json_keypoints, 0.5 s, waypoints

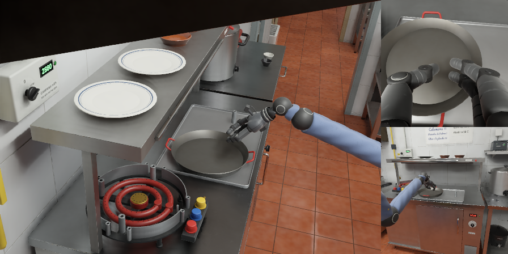R 820 -799 104, 56 -44 -70, -61 -80 1, 20, tips 0 -22 176, 15 20 178, -15 20 178. Base. Camera 1600 568 1070, -34 -79 -51, -93 36 5
{"arm": {"points": [752.1, -746.4, 188.0, 831.7, -783.1, 103.6, 807.5, -814.9, 104.1], "thumb": [0.0, -22.2, 176.5], "index": [15.2, 20.3, 178.1], "middle": [-15.2, 20.3, 178.0]}, "base": [0.0, 0.0, 0.000]}

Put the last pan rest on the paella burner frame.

{"arm": {"points": [649.1, -887.3, 179.9, 728.2, -949.7, 110.2, 690.6, -981.4, 113.4], "thumb": [0.0, -27.1, 176.4], "index": [15.2, 25.4, 178.1], "middle": [-15.2, 25.4, 178.0]}, "base": [0.2, 0.0, 0.001]}
